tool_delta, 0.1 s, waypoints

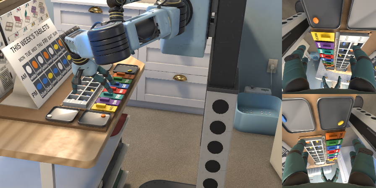R -82 602 1662, 4 89 -45, 97 -14 -19, 112, tips 18 -66 131, 19 66 131, -19 66 131, -19 -66 131. L -145 607 1318, 24 89 39, -96 14 25, 112, tips 19 66 131, 19 -66 131, -19 -66 131, -19 66 131. Base. Camera 1492, 2 43 90, 100 -3 0

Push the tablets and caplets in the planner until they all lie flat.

R500500500500500500500t500502500i500500500 L421492557509503520500t500499500i500500500m500500500r500500500 B501500500
